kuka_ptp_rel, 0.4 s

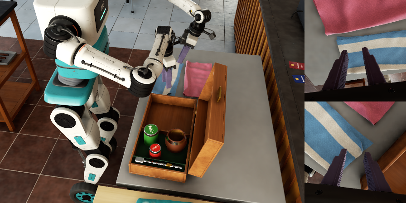R joints 72 16 -86 101 69 -91 58, 412 -7 71, 8 2 -100, 43 -90 1, 38. L joints 78 30 -90 73 -87 96 37, 471 199 63, -31 4 -95, -11 -99 0, 31. Torso joints 387. Base. Camera 451 -1074 973, -7 72 -69, 99 10 0

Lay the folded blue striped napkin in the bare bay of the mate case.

R: PTP_REL {A1 -1.57, A2 -8.51, A3 -0.90, A4 5.03, A5 -8.39, A6 -5.01, A7 26.43}
R: GRIP(53.1)
L: PTP_REL {A1 1.27, A2 0.34, A3 0.67, A4 12.17, A5 -3.64, A6 -4.09, A7 11.24}
L: GRIP(53.1)
